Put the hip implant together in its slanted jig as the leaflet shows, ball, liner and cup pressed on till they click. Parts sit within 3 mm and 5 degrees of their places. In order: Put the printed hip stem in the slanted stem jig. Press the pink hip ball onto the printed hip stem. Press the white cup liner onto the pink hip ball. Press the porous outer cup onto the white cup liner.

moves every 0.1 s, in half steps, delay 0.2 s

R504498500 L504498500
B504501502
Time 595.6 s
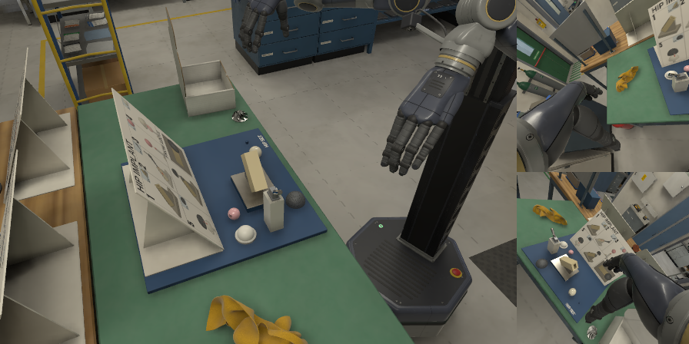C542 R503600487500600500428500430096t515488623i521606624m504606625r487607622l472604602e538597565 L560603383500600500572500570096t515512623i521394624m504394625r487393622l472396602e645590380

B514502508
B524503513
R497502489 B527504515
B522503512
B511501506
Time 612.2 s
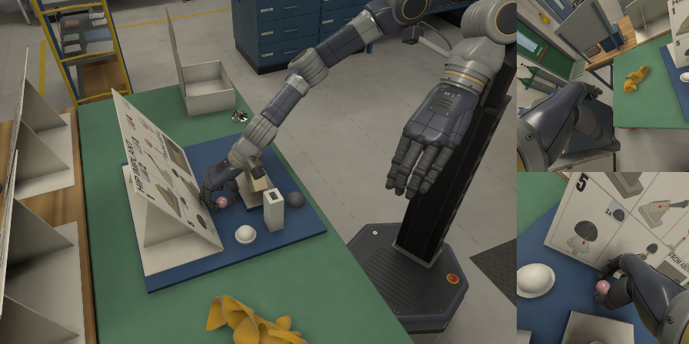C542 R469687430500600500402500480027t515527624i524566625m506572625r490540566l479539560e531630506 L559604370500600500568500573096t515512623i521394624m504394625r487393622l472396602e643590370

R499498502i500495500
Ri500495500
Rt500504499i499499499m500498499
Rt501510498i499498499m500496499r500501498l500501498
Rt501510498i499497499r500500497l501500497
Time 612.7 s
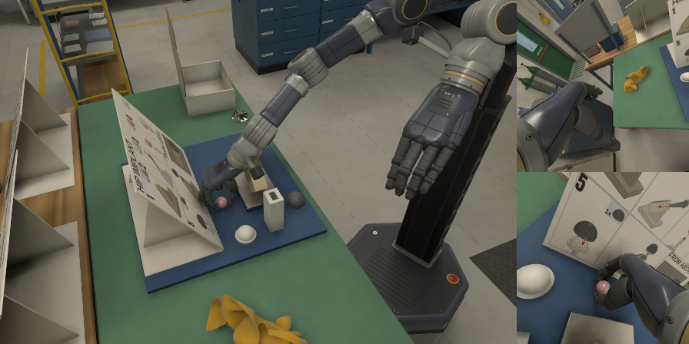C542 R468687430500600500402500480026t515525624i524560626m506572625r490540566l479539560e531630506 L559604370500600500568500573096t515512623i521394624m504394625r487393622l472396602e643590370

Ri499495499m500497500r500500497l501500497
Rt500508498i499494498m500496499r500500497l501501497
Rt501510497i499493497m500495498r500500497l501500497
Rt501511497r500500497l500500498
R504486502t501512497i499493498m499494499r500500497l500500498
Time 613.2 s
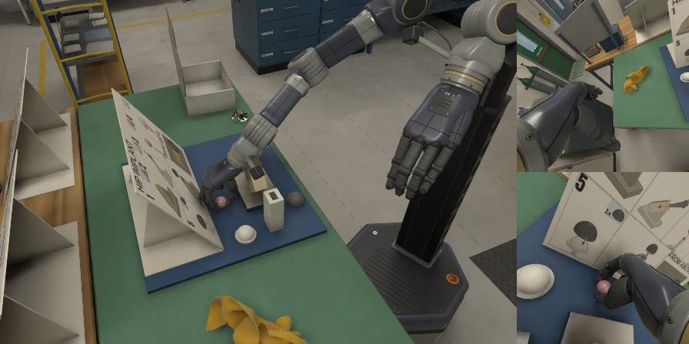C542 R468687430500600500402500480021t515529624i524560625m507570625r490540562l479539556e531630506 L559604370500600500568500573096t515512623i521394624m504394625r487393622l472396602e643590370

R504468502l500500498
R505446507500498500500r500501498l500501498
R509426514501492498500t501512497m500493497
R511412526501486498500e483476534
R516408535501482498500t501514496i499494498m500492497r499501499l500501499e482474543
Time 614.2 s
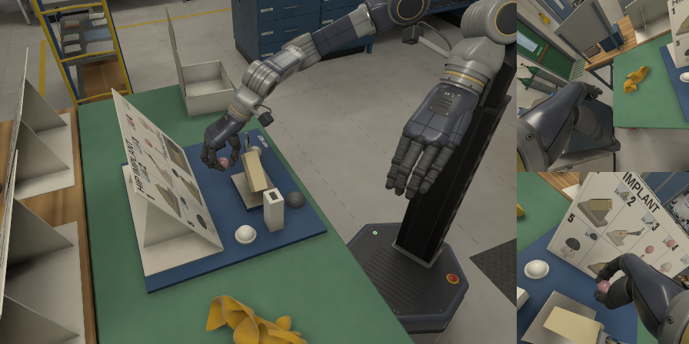C542 R473657440502600501407502462018t515530624i524557625m506569625r490541557l478541551e527623521 L559604370500600500568500573096t515512623i521394624m504394625r487393622l472396602e643590370

R547452556499468502500
R544470550500472500500
R535484536500480500500
R522494523500488500500
R512498508
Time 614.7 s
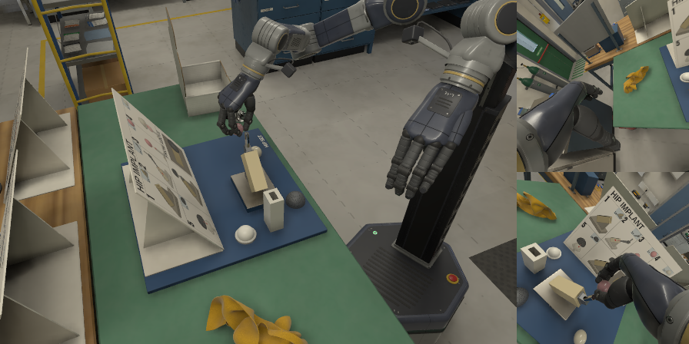C542 R484642453500600500421500438017t515531624i524556625m506569625r490543556l478542551e531623536 L559603371500600500568500573096t515512623i521394624m504394625r487393622l472396602e643590370

Rt501518494i498494498m500488496
hold
hold
R508500497
R514502494
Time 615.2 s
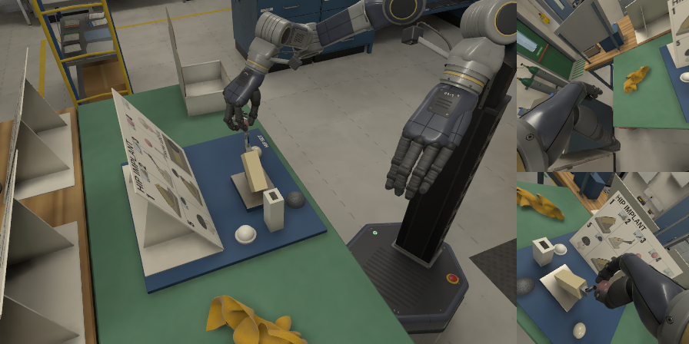C542 R486641456501600500425500434017t515531624i524556625m506569625r490543556l478542551e533624539 L558604370500600500568500573096t515512623i521394624m504394625r487393622l472396602e643590371

R515504492
R510506494e498498499
R506506497
R503506499
R504508502
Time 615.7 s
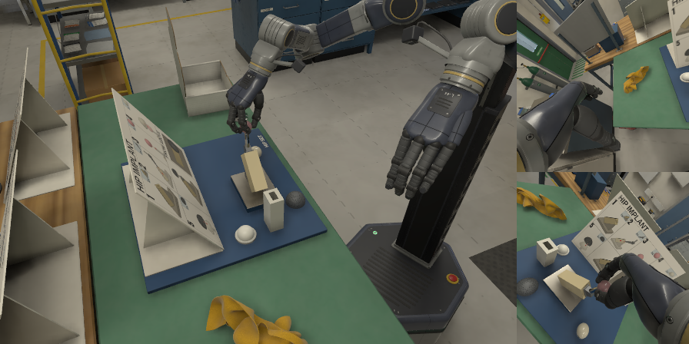C542 R489643455501600500425500434017t514531624i523556625m506569625r490543556l478542551e533625539 L559604370500600500568500573096t515512623i521394624m504394625r487393622l472396602e643590370

R504510502
Rt500511497i499497499m500491497
R503502499
Rt500513496i499496498m500489496
Rt501516495i499495498
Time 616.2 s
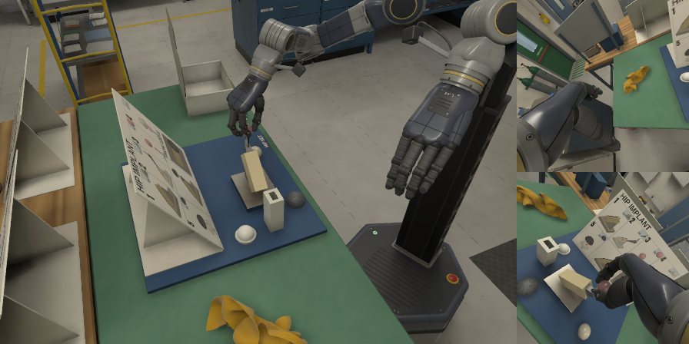C542 R489645454500600500425500434017t514531624i523556625m506569625r490543556l478542551e534626539 L559604370500600500568500573096t515512623i521394624m504394625r487393622l472396602e643590370

Rt501518495i499494498m500488496
R502506501t502524491i498491497m500485494
R502512501t502525491m500484494
R503518504t502526490i498490496
R501522503
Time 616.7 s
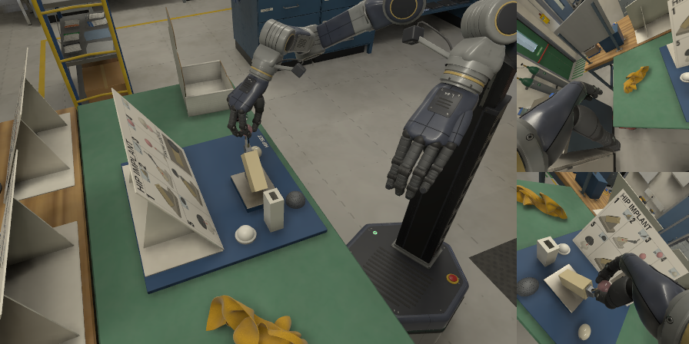C542 R489645454500600500425500434017t514531624i523556625m506569625r490543556l478542551e534626539 L559604370500600500568500573096t515512623i521394624m504394625r487393622l472396602e643590370

R501524503
R501528503i499494498m500483494
R497518505t499515494i499495498m499483493
Rt503516493i498492497m500493497
Rt503515494i498490496m500497500
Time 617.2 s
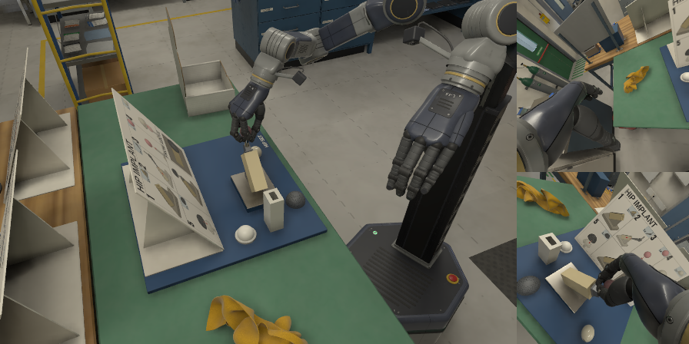C542 R489650454501600500425500434000t515543620i522551623m506560622r490543556l478542551e536629539 L559604370500600500568500573096t515512623i521394624m504394625r487393622l472396602e643590371

hold
Rt503516493i498489496m500495499
Rm499494498
hold
Rt501508497i500495498m500497499
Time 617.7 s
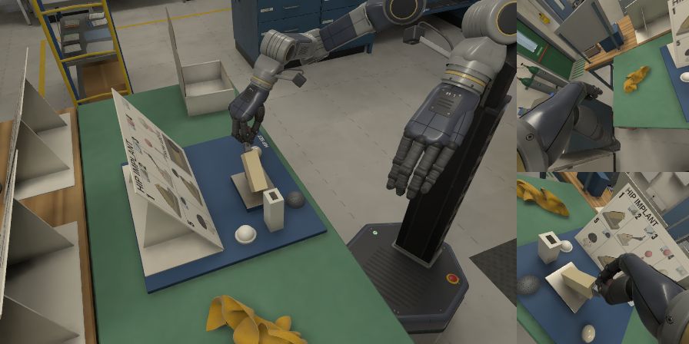C542 R489651454500600500425500434000t515545621i522551624m506557622r490543556l478542551e536629539 L559604370500600500568500573096t515512623i521394624m504394625r487393622l472396602e643590370

Rt501500500i501500500m501501500
Rt500499500i500502500m501502500
Rt500498499i500503499m500504500
Rt500497499i500504499m500504500
Rt499488502i501512501m500511502r500498502l500499502
Rt499475503i500520501m500518502r500499504l500499503
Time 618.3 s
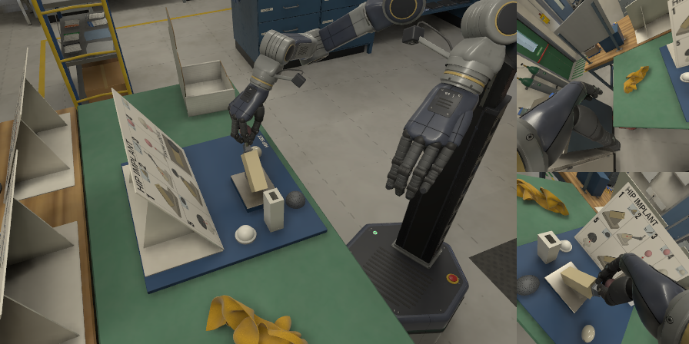C542 R489651454501600500425500434000t515543621i523554624m507560622r490543556l478542551e536629539 L559604370500600500568500573096t515512623i521394624m504394625r487393622l472396602e643590370

Rt499472503i500517501m500513502r500498507l501498506
Rt500484501m500505501
Rt500496500i500504500m500500501r500500503l500500503
Rt500502500r500500502l500500502
Rr500500502
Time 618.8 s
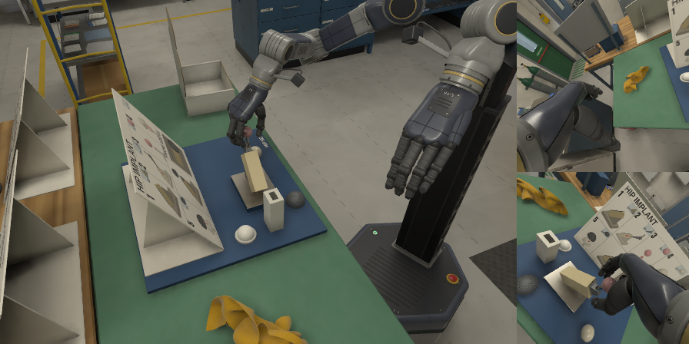C542 R489651455501600500425500434046t515515624i523575625m507576625r490541563l479539557e536629539 L559604371500600500568500573096t515512623i521394624m504394625r487393622l472396602e643590371

R501494503r500499503
R496486507r500499501l500500501
R494480511r500499501
R493478510
R497484505
hold
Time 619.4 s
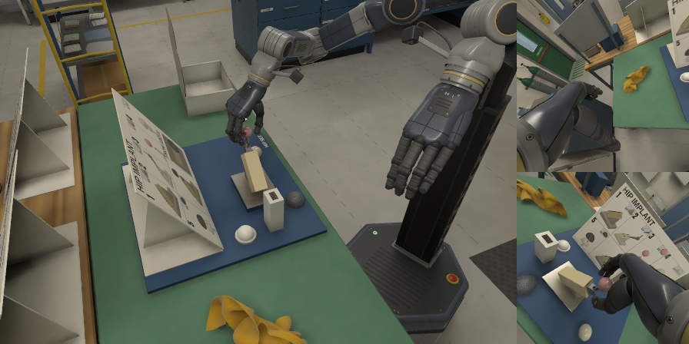C542 R487649456501600500425500434044t515517624i523576625m507576625r490540566l478539559e536628540 L559604370500600500568500573096t515512623i521394624m504394625r487393622l472396602e643590370

R502496501
hold
hold
R503496499t501503500i500499500m500499500
R503490499t501509499i500496500m500496499r500501498l501500499
R503490499t500505500m500495500r500501500l501500500
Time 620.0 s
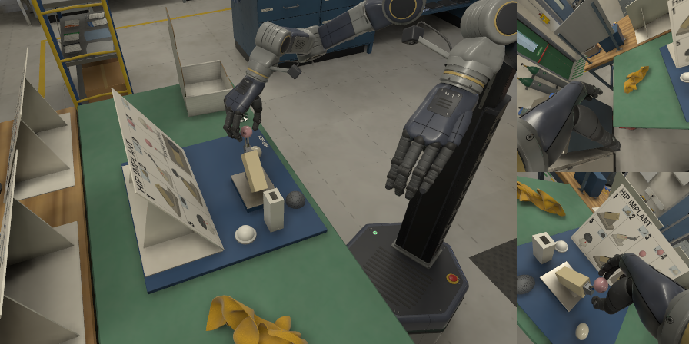C542 R487647456501600500425500434044t515517624i523576625m507576625r490540566l478540559e535627540 L559604370500600500568500573096t515512623i521394624m504394625r487393622l472396602e643590370

Rt500503500i500496500
Rt500501501i500496501m500496501r500500501
R504498500t500502500i500496500m500496500
Rt500503500i500495500m500495500
Rt500504500i500494500m500495500
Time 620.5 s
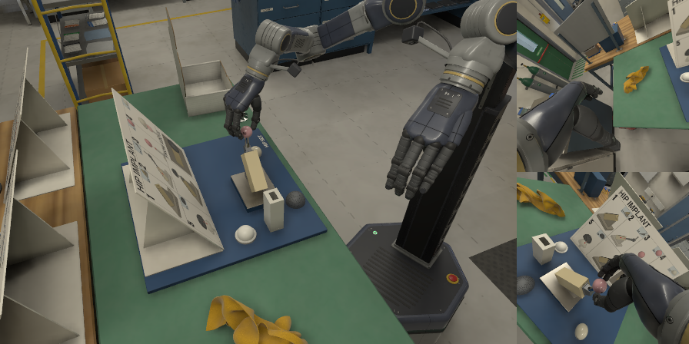C542 R486646456501600500425500434033t515523624i523571625m507570625r490541566l479540559e534626540 L559604370500600500568500573096t515512623i521394624m504394625r487393622l472396602e643590370

Rm499500500
Ri500499499m500498499
Rt501511497i499496498m500495498r500500498l500500498
Rt501518494i499492497m500491496r500500497
Rt501519494i499491497r500500497l500500497
Ri499490498m499490497r500500497
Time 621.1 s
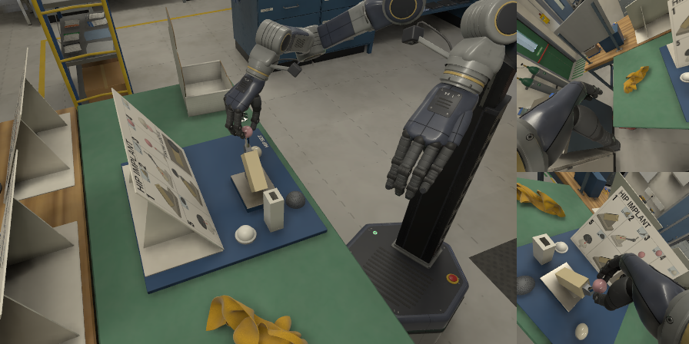C542 R487646456501600500425500434026t515526624i524567625m507566625r490540566l479540559e534626540 L559604370500600500568500573096t515512623i521394624m504394625r487393622l472396602e643590370

Rr500500497l501501498
Rr500500497l501501498
Rr500500497l500501498
Rt502525492i498487496m500487495l500500498
Rt503526491r500501497l500500498
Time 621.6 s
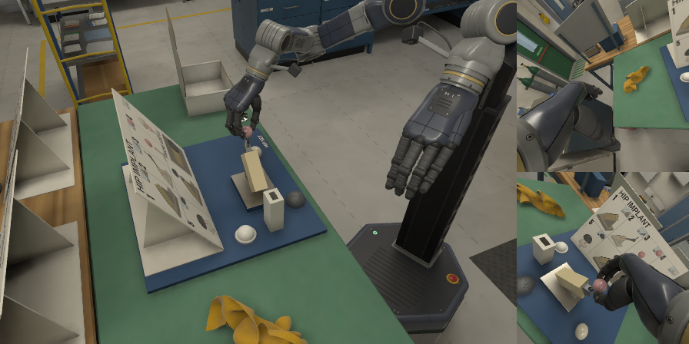C542 R487646456501600500425500434024t515527624i524566625m506566625r490540561l479540555e534626540 L559604370500600500568500573096t515512623i521394624m504394625r487393622l472396602e643590370

R502504501t503527490i498486495m500486494l500501498
R504512500
R504522500r499501499l500501499e505506503
R504528500
R504528500
Rm499487495r500502499
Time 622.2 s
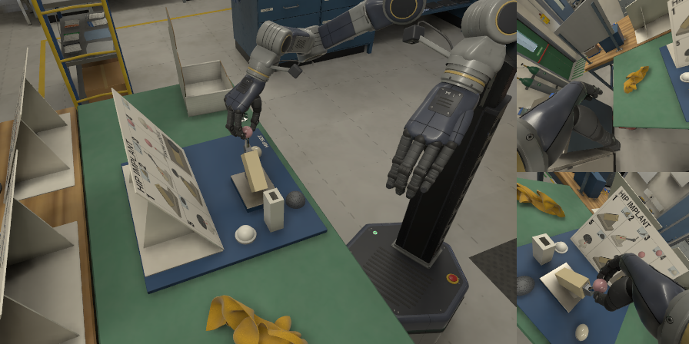C542 R487646456500600499425499434023t515527624i524565625m507565625r490541557l478542551e535627540 L559603371500600500568500573096t515512623i521394624m504394625r487393622l472396602e643590370

R504520500
hold
hold
R504512502
R504502502t502521494i499490497m500490497
R502502501t501507498i500496499m500496499
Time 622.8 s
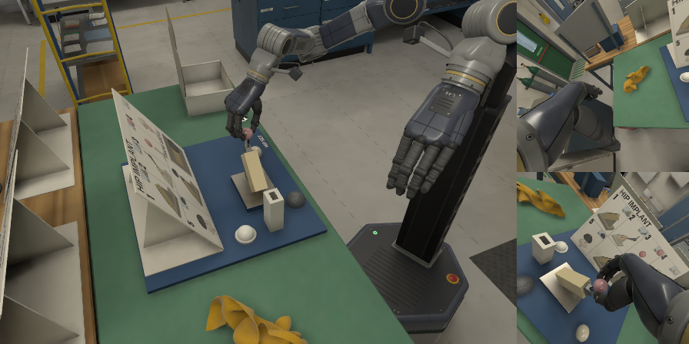C542 R487647456500600499425499434023t515527623i523565625m506565624r490543556l478542551e535627540 L559604371500600500568500573096t515512623i521394624m504394625r487393622l472396602e643590371

R504500502t500499500i500501500m500501500
Rt500498500i500502500m500502500
R504498502t500498500i500503500m500503500
Rt500497500i500504500m500504500
R503492499t500493500i500508500m500509500r500498504l501498502
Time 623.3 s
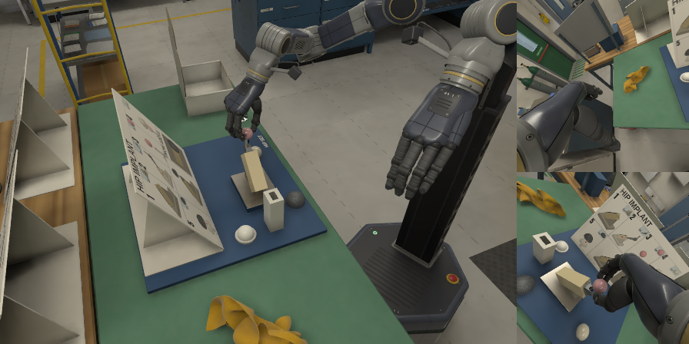C542 R487647456501600500425500434028t515524624i524567625m506567625r490543556l478542551e535627540 L559604370500600500568500573096t515512623i521394624m504394625r487393622l472396602e643590371

R503478499r500499503l500499502
R504462497t500497500r500498506l500498505
R506456480500494500500t500494501i500507501m500506501r500499504l500499504
R506462458502488501500r500500504
R506496436503482499500m500504500r500500502l500500502e471476456
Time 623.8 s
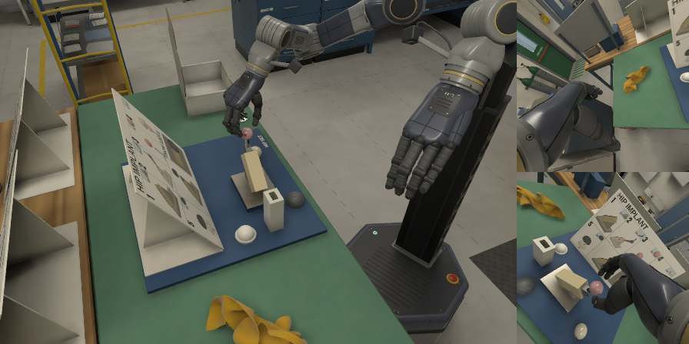C542 R487642455501600500425500434044t515517624i524575625m506576625r490541561l478540555e533625539 L559603371500600500568500573096t515512623i521394624m504394625r487393622l472396602e643590370

R507532418503476499500r500500502e479492449
R503554416500470500500r500500502l500500502e487504446
R498560420499466502500r500500502
R497564424499466502500r500499501l501500501
R498566425496466503500r500499501
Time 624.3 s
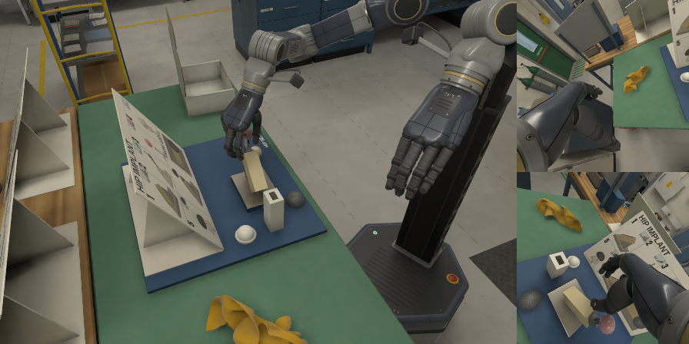C542 R487647436501600502442502419054t515512625i524581626m506581625r490541565l478539558e527621528 L559604370500600500568500573096t515512623i521394624m504394625r487393622l472396602e643590371

R498568427496466503500
R497570428497468501500
R497568433497470501500
R498564438497472501500
R500550453497478501500
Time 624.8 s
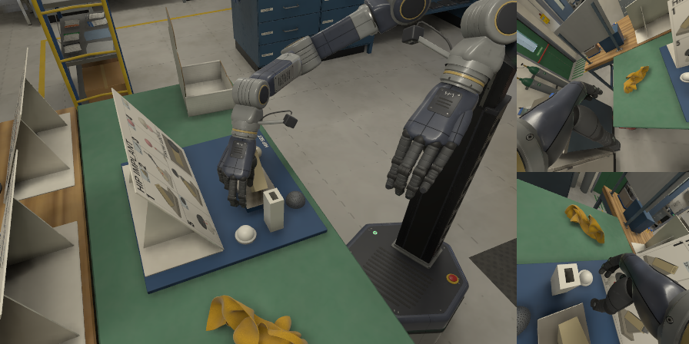C542 R486666415501600501470501405054t515512625i524581626m506581625r490540566l479540559e526623511 L559603370500600500568500573096t515512623i521394624m504394625r487393622l472396602e643590370

R500534469498484504500
R500518487498492504500
hold
hold
hold
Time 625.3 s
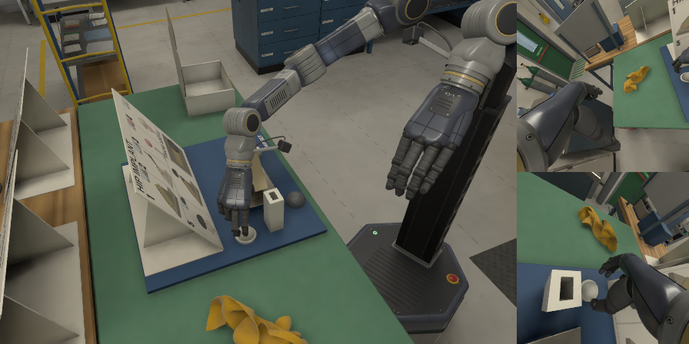C542 R485676405500600500485500401054t515512625i524581626m506581625r490540566l479540559e528623497 L559604370500600500568500573096t515512623i521394624m504394625r487393622l472396602e643590370

R502510501500500500500
R503522499
R504532502
R503534504t500504500i500496499m500496500
R503532504500500500500t500505500i500495499m500495500
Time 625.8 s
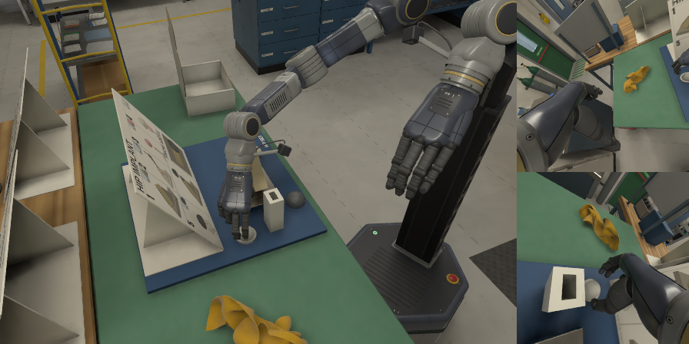C542 R485679405500600500485500401054t515512625i524581626m506581625r490540566l479540559e529624496 L559604370500600500568500573096t515512623i521394624m504394625r487393622l472396602e643590370

R504526502t500505500i500495500m500495500
R504514502t500504500i500496500m500495500e497494489
R502502501500500500500t500504500i500495500m500495500e497492492
Rt500504500i500495500m500495500
Rt500505500i500495500m500495500
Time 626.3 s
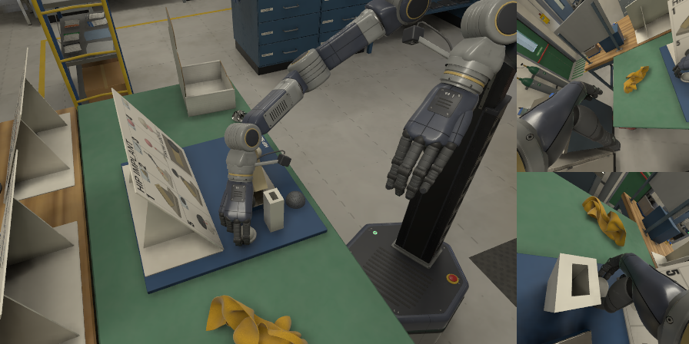C542 R485686405500600500485500401040t515519625i524573625m506573625r490540566l479540559e530625495 L559604370500600500568500573096t515512623i521394624m504394625r487393622l472396602e643590370

Rt500500499i499500500m500495500
Rt500504499i499498500m500499500
Rt501513498i499495499m500497499r500500498l500500499
R505498503t501516497i500493499m500495498r500500497l500500497
Rr500500497
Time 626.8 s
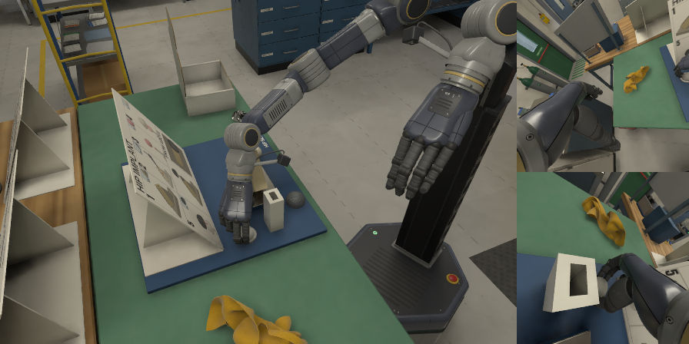C542 R485686405500600500485500401035t515521624i523571625m506570625r490540566l479540559e530625495 L559604370500600500568500573096t515512623i521394624m504394625r487393622l472396602e643590370

Rt501515497i499491498m500493498r500500497l501500498
Rt501514497r500500497l501501498
Rr500500497l501501498
hold
Rr500500497l500500498
hold
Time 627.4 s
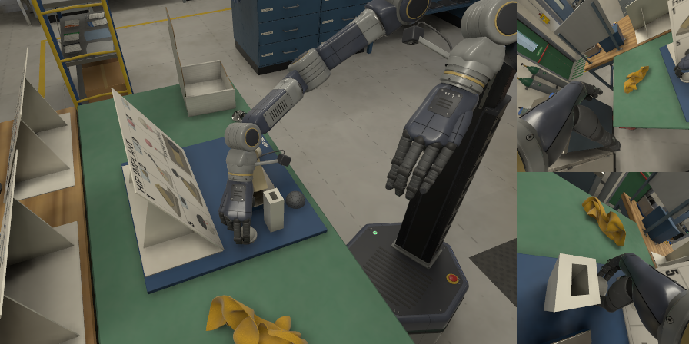C542 R485686406500600500485500401033t515522624i524571625m506570625r490540560l479540554e530625495 L559604370500600500568500573096t515512623i521394624m504394625r487393622l472396602e643590370

Rr500501498l500500498
R504488502
R503470504
R499446511500502500500r499501499l500501499
R497426528500506500500
R497416546498512499500e480484555
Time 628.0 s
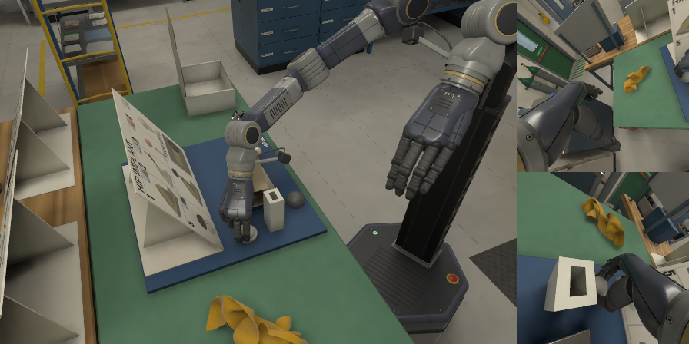C542 R485684406500600500485500401033t515522624i524571625m506570625r491541558l479540552e530625496 L559604370500600500568500573096t515512623i521394624m504394625r487393622l472396602e643590370

R495414558498516499500t501515497m500493498r500501499
R493414566500518500500t501517496i499490498m500492497
R493416566501518498500t501519496i499489498m500491497r500502499
R493418566501518498500t502521495m500490497
R496418568500520500500i499489497e492478554
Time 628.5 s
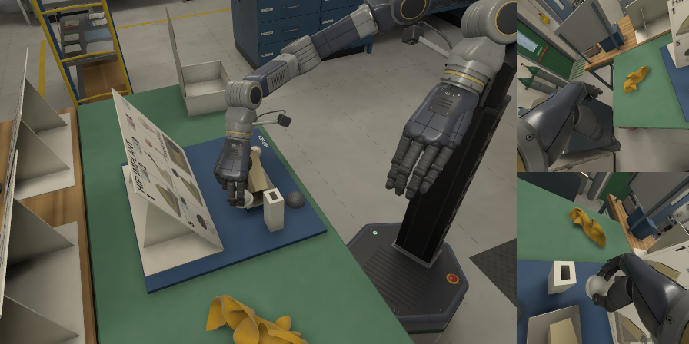C542 R483662418500600499474499404033t515522624i524570625m506570625r490542556l478541551e526621511 L559603371500600500568500573096t515512623i521394624m504394625r487393622l472396602e643590370

R501422572499524502500
R504428579501528503500
R510444584502528501500
R519466589501528498500
R522486579502524496500e523510555
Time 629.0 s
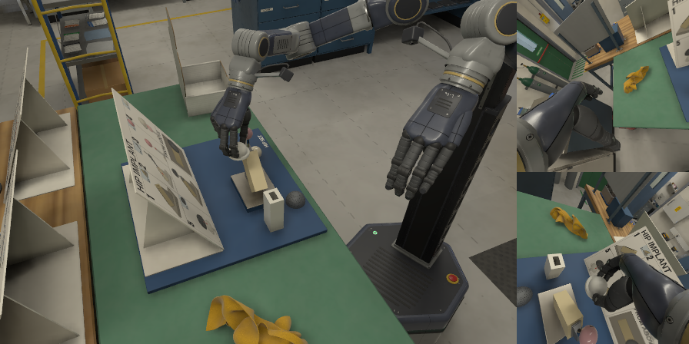C542 R482639440498600499451498413033t515522624i524570625m507569625r490543556l478542551e526617531 L559604370500600500568500573096t515512623i521394624m504394625r487393622l472396602e643590370

R522498558502516496500e519506541
R516502535502508496500
R508502515501504498500t502517496i498491498m499492497
Rt502514497i498493499m499494498
hold
